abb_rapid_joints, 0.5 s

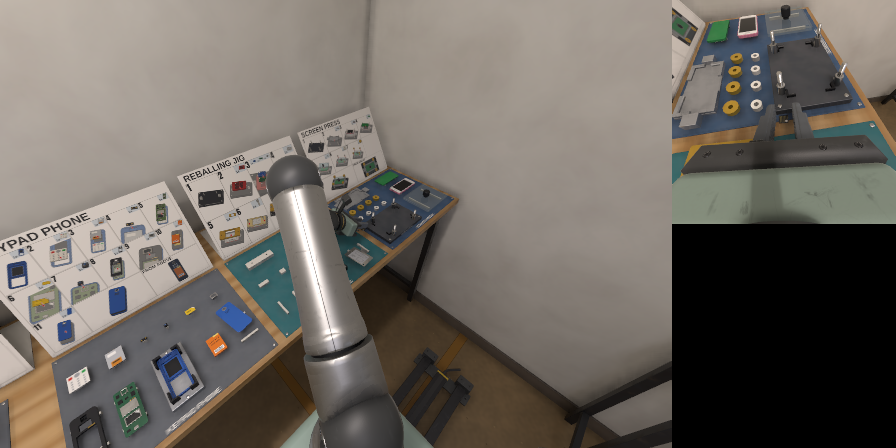R joints 23 53 -15 97 -89 41 -37, 472 -492 44, -9 -86 -50, -100 10 0, 22. Torso joints 511. Base. Camera -7 92 707, 54 -51 -67, -69 -72 0
MoveAbsJ [22.9,52.9,-14.6,96.8,-89.1,41.2,-36.5], vmax, fine, tool0;
g_MoveTo 22.4;
Set_torso [510.9];
Set_base [0.0,0.0,0.0];

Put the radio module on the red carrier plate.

MoveAbsJ [23.3,54.3,-14.9,95.4,-89.8,40.7,-36.0], vmax, fine, tool0;
